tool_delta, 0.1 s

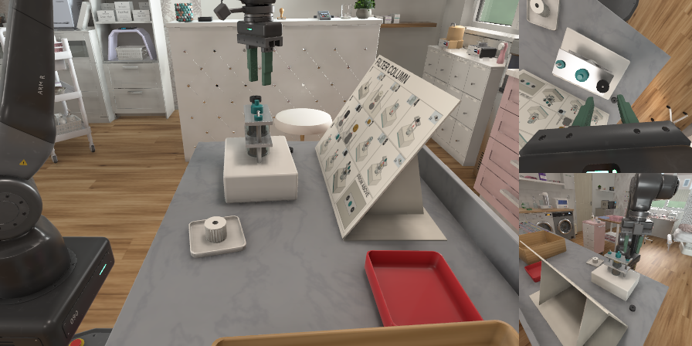R -2 178 814, 0 100 0, -58 0 81, 42. Base. Camera 413, -1 47 88, 100 2 0

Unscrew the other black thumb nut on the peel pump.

R515496500499501516500 B500500500
